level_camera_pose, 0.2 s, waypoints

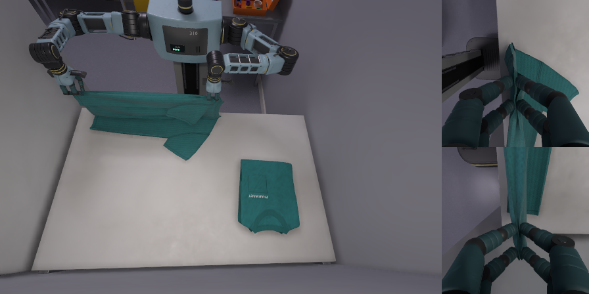R -576 818 649, 0 100 7, 1 7 -100, 1, tips 18 -5 131, 19 13 132, -19 14 131, -19 -4 131. L 34 819 658, 0 100 7, 1 7 -100, 0, tips 19 7 132, 19 -10 132, -19 -8 132, -19 9 132. Base. Camera 1056, 8 90 43, 100 -9 0
R356705412500600507501507400001t500500500i500500500m500500500r500500500 L508705415500600507501507400000t500500500i500500500m500500500r500500500 B500500500

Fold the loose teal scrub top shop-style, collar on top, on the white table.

R356704412500600507501507400000t500528481i500457467m500460472r500537469 L508705414500600507501507400000t500470479i500543466m500541466r500459466
